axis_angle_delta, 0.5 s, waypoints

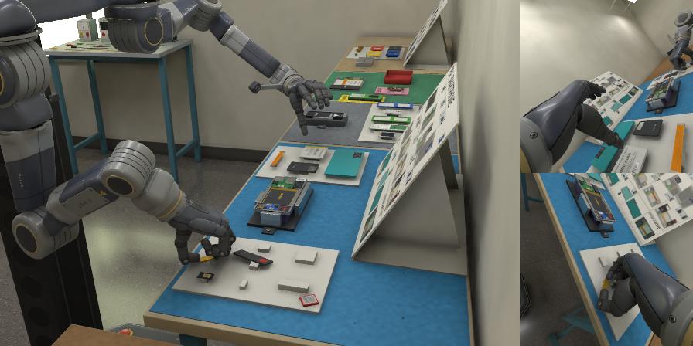R 399 -184 3, 0 0 -100, 78 62 0, 11, tips 17 27 107, 18 63 108, 7 44 74, -10 40 66, -21 39 59. L 476 303 117, 43 -64 -64, -36 53 -77, 96, tips 15 12 123, 21 -106 124, 4 -106 125, -13 -107 122, -28 -104 102. Base. Camera 749 -922 528, -29 87 -40, 95 30 -4

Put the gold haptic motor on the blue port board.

right position: 0.0 0.0 1.1; gripper: 0.0; thumb: 0.0 0.4 -0.2; index: 0.0 -0.5 -0.1; middle: 0.0 0.0 -0.6; ring: 0.0 0.0 -0.5; little: 0.1 0.0 -0.4
left position: 0.0 0.0 0.0
base: 0.0 0.0 0.0
